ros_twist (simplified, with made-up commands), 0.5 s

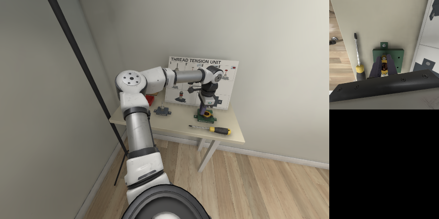R 730 -205 54, 0 0 -100, 100 4 0, 16. Base. Head 1 42. Camera 253 2 496, 74 2 -67, 2 -100 0

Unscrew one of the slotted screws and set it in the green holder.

twist: {linear: {x: 0.000, y: 0.000, z: 0.000}, angular: {x: 0.00, y: 0.00, z: -2.01}}
gripper: {position: 0.016}
cmd_vel: {linear: {x: 0.000, y: 0.000}, angular: {z: 0.000}}
head: {pan: 0.00, tilt: 0.00}
